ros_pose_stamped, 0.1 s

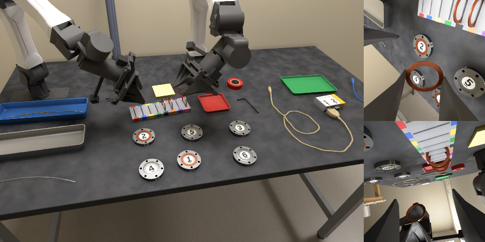R 267 69 931, -3 86 -52, -100 -2 2, 72. L 302 193 964, 19 -66 -73, -2 74 -68, 47. Camera 908 60 1393, -72 17 -67, 20 98 4
right_pose: {position: {x: 0.2668, y: 0.0694, z: 0.9305}, orientation: {x: -0.619, y: 0.613, z: 0.359, w: 0.336}}
right_gripper: {position: 0.0722}
left_pose: {position: {x: 0.3015, y: 0.1932, z: 0.9641}, orientation: {x: -0.045, y: 0.928, z: -0.360, w: 0.082}}
left_gripper: {position: 0.0473}

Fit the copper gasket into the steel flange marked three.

right_pose: {position: {x: 0.2488, y: 0.0796, z: 0.9232}, orientation: {x: -0.664, y: 0.616, z: 0.311, w: 0.288}}
left_pose: {position: {x: 0.3159, y: 0.2400, z: 0.9494}, orientation: {x: -0.065, y: 0.951, z: -0.277, w: 0.120}}
left_gripper: {position: 0.0455}
